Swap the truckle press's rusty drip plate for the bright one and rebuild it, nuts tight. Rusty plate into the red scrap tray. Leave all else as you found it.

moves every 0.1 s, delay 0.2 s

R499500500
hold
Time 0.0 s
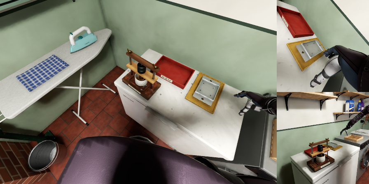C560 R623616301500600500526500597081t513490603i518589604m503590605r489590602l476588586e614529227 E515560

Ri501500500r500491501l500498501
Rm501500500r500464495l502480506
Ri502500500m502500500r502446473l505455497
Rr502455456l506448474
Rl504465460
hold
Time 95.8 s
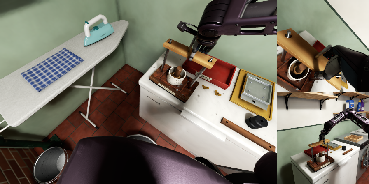C560 R560574341500600500565500576050t513509605i517572606m503572605r489572602l477570592e588508275 E515560

R498486500
hold
hold
hold
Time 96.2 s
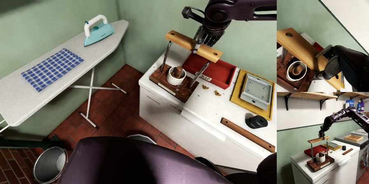C560 R560566341500600500565500576050t513509605i517572606m503572605r489572602l477570592e587505273 E515560

hold
R507492500
R517485502
R534484503501499500500
R547490501e522508479
R555501497500499500500e526513476
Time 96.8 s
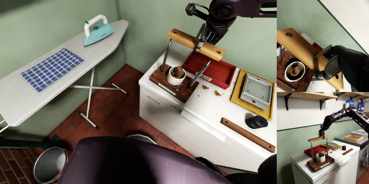C560 R563564342500600500565500576050t513509605i517572606m503572605r489572602l477570592e589505271 E515560

R554511492500499500500e526517476
R549521486e527520474
R545526480500498499500e529528472
R540531475e530534469
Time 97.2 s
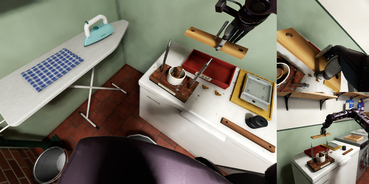C560 R583563341499600500564501577050t513509605i517572606m503572605r489572602l477570592e598509262 E515560

R536534471e528539466
R530537468501499500500e524540464
R525538467500498500500e520541462
R521540466500498500500e515538462
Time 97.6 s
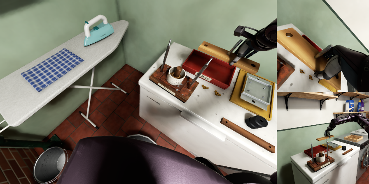C560 R600576332500600500562500578050t513509605i517572606m503572605r489572602l477570592e609522250 E515560

R519542466t500533491i501482497m501489498r500495500l500498500e511536462
R516545466500499500500e507532464
R513546468500498500500e504528468
R510549471
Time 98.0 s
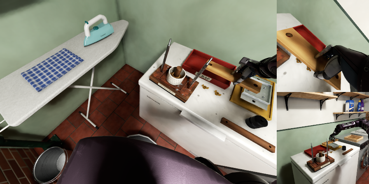C560 R610592319500600500560500580050t513509605i517572606m503572605r489572602l477569592e616538236 E515560

R507550476500498500500
R505552481500498500500
R503551487500498500500
R500544493
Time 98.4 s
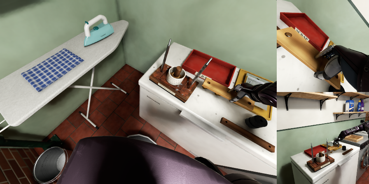C560 R615615307500600500558500581050t513509604i518572605m504572605r489572602l477568592e617548225 E515560

R499535497
R499522500e499510508
R499514500t501526495i500487499m500492499r500496500l500499500
R499506500t500509499i500495500m500497500r500499500
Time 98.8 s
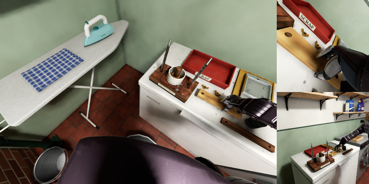C560 R616630304500600500557500582050t513509604i518572605m504572605r489572602l477568592e617551228 E515560

Rt500499500i500501500m500501500r500501500l500501500
R499500500500499500500t500497500i500503500m500503500r500504500l500504500
Rt500496500i500505500m500506500r500506500l500506500
Rt500484499i500512500m500516500r500513500l500513497
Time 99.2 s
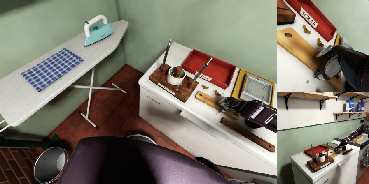C560 R616634304500600500557500582052t513507604i518572605m503572605r489573602l477568592e617553230 E515560

Rt500487499m500518499r500508500
Rt500492500i500505500m500517499
Rt500501500m500508499l500503499
Rm500495500l499502499
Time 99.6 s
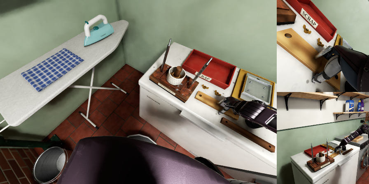C560 R616634304500600500556500583077t513495604i518583605m503585605r489584602l477580590e617553229 E515560

Rt500502500m500491501
Rt500510502i499495501m500496501
Rt501524501i499488501m500495501
Rt500499500i500501500
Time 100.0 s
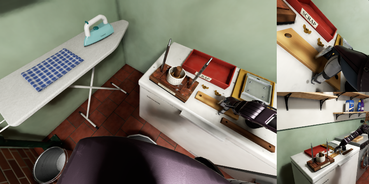C560 R616634304500600500556500583077t513495604i518583605m503587605r489584602l477582589e617553229 E515560

Rt500492498
Rt500486498m500499500
R499498500t500493498
R499489500t500498500m500501500
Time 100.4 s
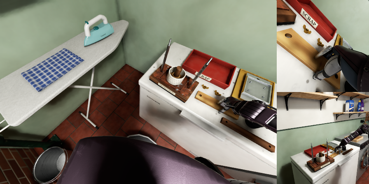C560 R616634304500600500556500583068t513501606i518581606m503583606r489584602l477581590e617553229 E515560

R499478501t500501500
R499470500
R499466500
R499465500
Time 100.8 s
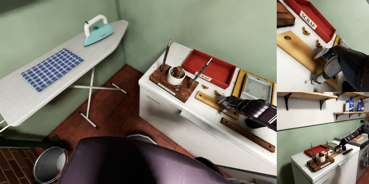C560 R616630304500600500556500583076t513494604i518583606m503583605r489584602l477581589e617552227 E515560

R499465500t500494499i500506499m500506500r500506500l500506497
R499464501t500486495i500517492m500516494r501514495l499517489
R499461503500501500500t499479490i500526484m500523488r501526485l497523481
R499455510t498480487m500518489
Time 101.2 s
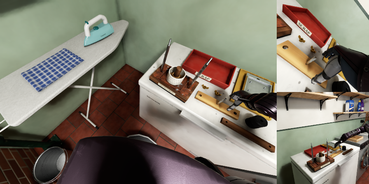C560 R616616304500600500556500583077t513494604i518584605m503584606r489585602l477582589e616550222 E515560

R499449518500501500500t499486488m500512491r500514490
R497449527500501500500t501493493m500507495
R495451533500502500500
R490454537t501499499l499503496e499480537
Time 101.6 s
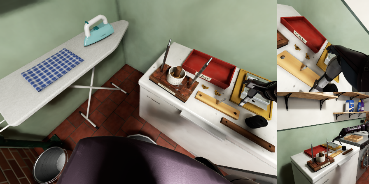C560 R616599308500600500557500582081t511472592i518609591m503607594r490610589l475602573e616547222 E515560

R486456538e496476541
R481458538500501499500e493474541
R475460537e489471541
R468464535500502500500e484464540
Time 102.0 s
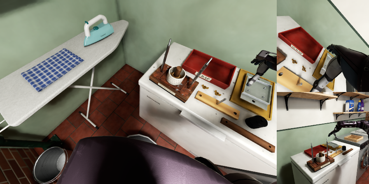C560 R613580321500600500559500581081t513469589i518610590m503611591r490611588l474604571e616540236 E515560

R463468533e479458536
R456473529e474457534
R450480524500501500500e471460531
R445491518e471468529
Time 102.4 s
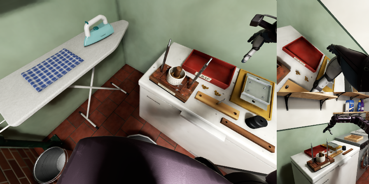C560 R599564337500600500560500580081t513469589i518610590m503611591r490611588l474604571e607521256 E515560

R444503513500501500500e471474528
R446517508500501500500e474485527
R449528505501501500500e478495527
R456540501500501500500e483506527
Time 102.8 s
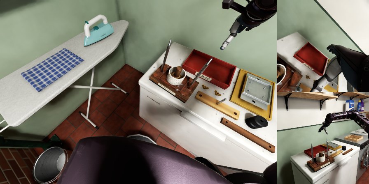C560 R578562344500600499562500579081t513469589i518610590m503611591r490611588l474605571e595510267 E515560

R463545500500501500500e485512527
R469550499500501500500e487518527
R474553499e487522527
R478555499500501501500e488526526
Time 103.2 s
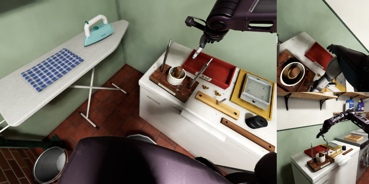C560 R563576345500600500563500578081t513469589i518610590m503611591r490611588l474605571e590512276 E515560

R481552500e487527524
R486542500500501500500
R490529499501501500500
R495515499
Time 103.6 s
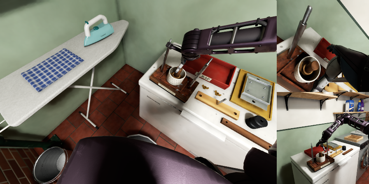C560 R554597345500600499564501577081t513469589i518610590m503611591r490611588l474605571e585522286 E515560

hold
hold
hold
hold
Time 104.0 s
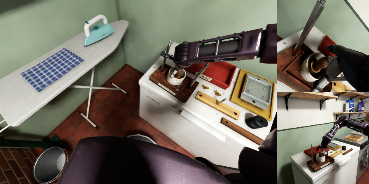C560 R552605345500600500565500576081t513469589i518610590m503611591r490611588l474605571e583527289 E515560

R498508499
R499517499499501499500
R499519499
R499515500
R499508499
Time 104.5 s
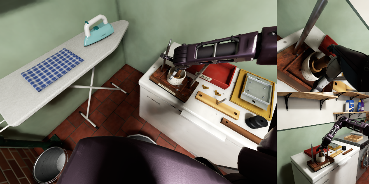C560 R552608345500600500565500576081t513469589i518610590m503611591r490611588l474605571e582529291 E515560

R499503499
hold
Rt500502503i500494505m500493505r500494505l502494506
Rt500510509i500488509m500487509r500488509l502489511
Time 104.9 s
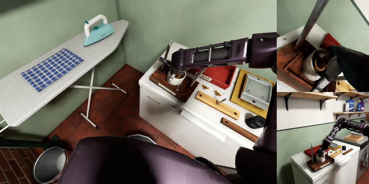C560 R552613345500600499565500576081t513469589i518610590m503611591r490611588l474605571e582532292 E515560

Rt500511509i500488509m500487509r500488509l502489511
Rt500510507i500488508m500488508r500488508l500489509
Rt500506503i500490506m500488506r500488507l500491506
Rt500504502i500502499m500497502r500488505
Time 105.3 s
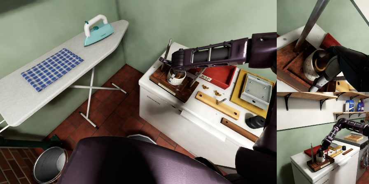C560 R552613345500600499565500576081t513478597i518600598m503599600r490600596l476593582e582532292 E515560

Rt500505502i500504497m500502498r500492503
Rt500506504r500501500
Rt500508504
Rt500505502l500502499
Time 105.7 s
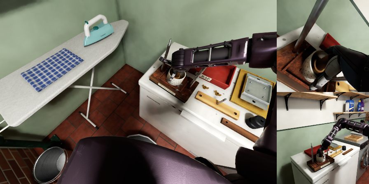C560 R552612345500600500565500576081t513484601i518599598m503596602r489591601l476585587e582532291 E515560

Rt500505502r500499500l500503498
Rt500504501
Rt500502501
Rt500498499r500500499l500503498
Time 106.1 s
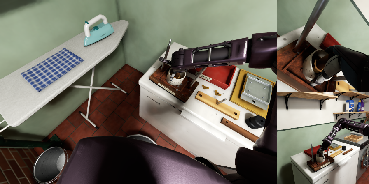C560 R552613345500600499565500576081t513491604i518601597m503598600r489594601l477587586e582532292 E515560

Rt500515502i499492503m500496501l499506496
Rt501534502i499484506m500491502r501497501
Rt502548497i499478506m500487502r501494502
R499494499t501544497i499480506m501486503r501493502
R499490500t501542497i499479506r501491502
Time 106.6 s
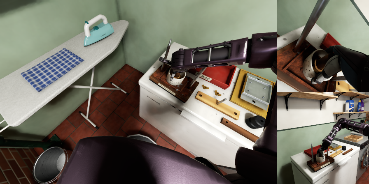C560 R552613345500600499565500576081t513497605i518597598m503597600r489595599l477589585e582532292 E515560

R499486500m501485503e500489497
R499485499r501493502e499487497
R498488499t500542496i499480505m501486502e500493498
Re501498499
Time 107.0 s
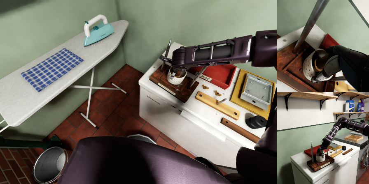C560 R552610345500600499565501576081t514498605i518597599m503597601r489593600l477590584e582530291 E515560

hold
hold
hold
hold
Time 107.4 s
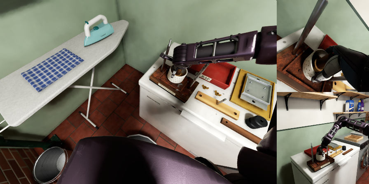C560 R552607345500600499565500576081t514498605i518597599m503597601r489594600l477590584e582528290 E515560

R505489501
R512478504t499542496
R520465507501499500500
R525457508e513478480
R529452509e513476477
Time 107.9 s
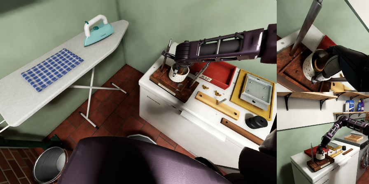C560 R555604345500600499565500576081t514498605i518597599m503597601r489594600l476591584e584526288 E515560

R531451509e512479478
R532452509e512484479
R534452509500499499500t498542496r502492502e511486480
R535454507e509489482
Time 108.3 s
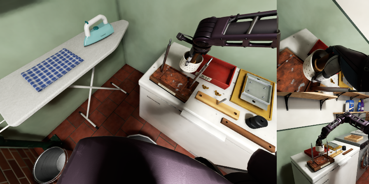C560 R566586349500600500565500576081t513498605i518597599m503597601r489594600l476591584e589518280 E515560

R537455506e509492483
R539459503e508494484
R542462502500499500500e508496486
R546465499e509498486
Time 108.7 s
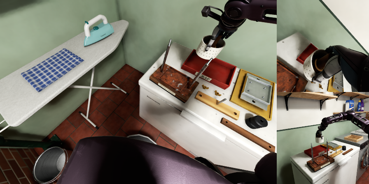C560 R580568353500600500564500577081t512498605i518597599m503597601r489594600l476591584e593513273 E515560

R548469496e509500487
R550475491t501541496e511503486
R551481486501499499500e513505485
R552491481e516509482
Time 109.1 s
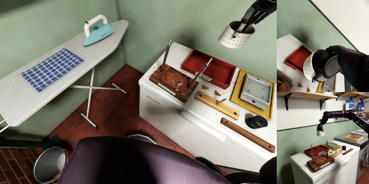C560 R599554353499600499563501578081t512498605i518597599m503597601r489594600l476591584e596512267 E515560

R552498476e517511480
R549505472e518513477
R546510469e518514474
R541516467e518516472
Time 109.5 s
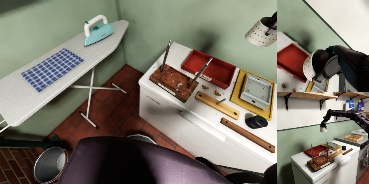C560 R620550346500600500562500578081t512498605i518597599m503597601r489594600l476591584e602515260 E515560

R538520464500499499500e518520470
R535523462e517522468
R532525461500499500500e515526467
R530528460t502541497i498481505m501485503r501491503
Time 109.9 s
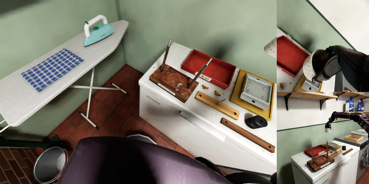C560 R638556334500600500562500578081t512498605i518597599m503597601r489594600l476591584e609522249 E515560

R527530458
R524530458
R521531458500499500500
R519532458
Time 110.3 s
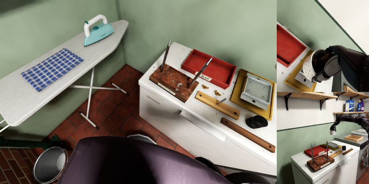C560 R651567318500600500561500579081t513498605i518597599m503597601r489594600l476591584e615532236 E515560

R518534457
R516535457
R514535457
R512535459500499500500
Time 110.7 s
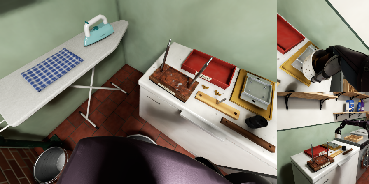C560 R660581301500600501560500580081t514498605i518597599m503597601r489594600l476591584e616542222 E515560

R510537458
R508539460
R506541461
R504542465500499500500
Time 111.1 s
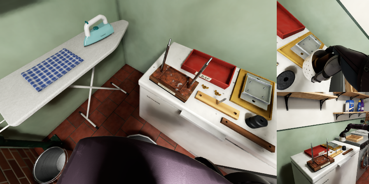C560 R666596285500600501560500580081t514498605i518597599m503597601r489594600l476591584e614551210 E515560

R502542471t499541497i498481505
R501538482e500497499
R499530492e503493506
R499521498e504492509
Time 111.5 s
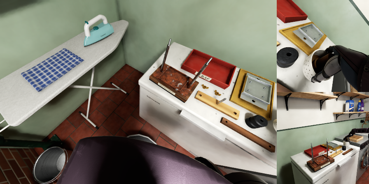C560 R668613270500600501559500581081t514498605i518597599m503597601r489594600l476591584e611556202 E515560

R498513501t499531499i499486504m501489502r502493502
R499505501t499511501i499495502m500496501r501498501l500501500
Rt500499500i500501499m500501499r500501499l500501499
R498500500t500497500i500504498m500503498r500503498l500503498
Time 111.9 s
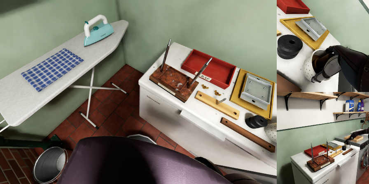C560 R668623268500600501559500581081t513497605i518597599m503597601r489594600l476591584e612553205 E515560

Rt500496499i500505496m500505496r500505497l500505496
R498500500t500485494i500511492m500514490r501512492l500509492
Rt500476485m501512491r501509493
Rt501481489m501505497l499504496
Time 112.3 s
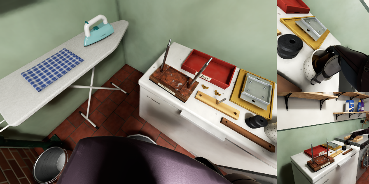C560 R668624268500600500559500581081t513493604i518600597m503600599r489596598l476594581e613553205 E515560

Rt500491493i500501500m500496502r500502499l499503497
Rt499500499i500496504m500495504r500501500
hold
hold
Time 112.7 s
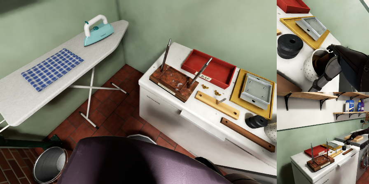C560 R668624268500600501559500581081t514472593i518609590m503609593r490606592l476600576e613553205 E515560

hold
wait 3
R498499502
hold
hold
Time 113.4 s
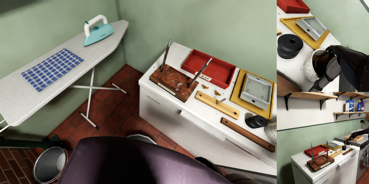C560 R668624268500600501559500581081t513473593i518605594m503606595r490606592l475602574e613553205 E515560

hold
R498489500
R498477500t500503503i500493505m500494505r500494504l501494506
R498466500500500499500t500510506i500487508m500488508r500488508l501489510
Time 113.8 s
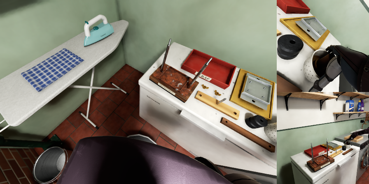C560 R668624269500600500559500581081t513473593i518605594m503606595r490606592l475602574e613553205 E515560

R497460501501500499500t500511507i500487508m500487508r500488508l501489509
R495453502502500499500t500509505i500487507m500487506r500488507l501489508
R490448504503499499500t500506503i500489504m500487503r500488504l500488507
R481448508503499499500t500504502i500488502m500488501r500488502l500491505
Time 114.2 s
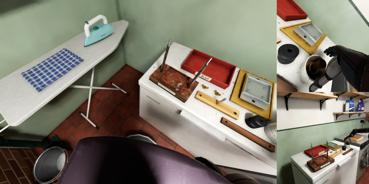C560 R668610269501600502559498581081t513482599i518593602m503594603r490595599l476591583e611554201 E515560

R471455513502499499500t500505503i500491501m500487501r500488500l500493504
R461470520502500499500t500506503i500488500m500487500r500489500
R455484527502500499500t500511502i500487500m500488500r500488500l500494503
R453497532502500499500t500512502i500488500m500488500r500488500l500491502
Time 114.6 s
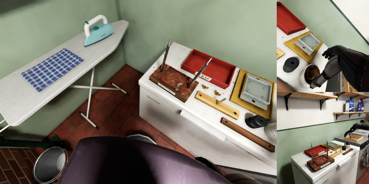C560 R660591272502600505558494581079t512488602i518580605m503579605r490580602l477581589e609553196 E515560

R453505535502499499500t500511500i500488500m500488500r500488500l500490502
R457511538502499500500t500512500i500488500m500488500r500488500l500487500
R461515541502499500500t500511500i500488500m500488500r500488500l500488500
R466519543t500512500i500495500m500495500r500495500l500489500
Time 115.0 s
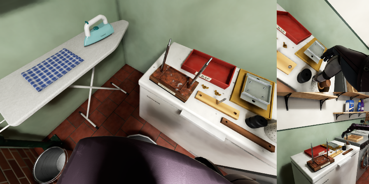C560 R641590285504600508558491581050t513501605i518564605m503564605r490566602l477571592e609552196 E515560

R469522544502500500500t500511500i500496500m500496500r500495500l500495500
R473525544t500511500i500498500r500497500l500495500
R476526542501500499500t500511500
R482521533501500499500t501510498i500493498m500496499
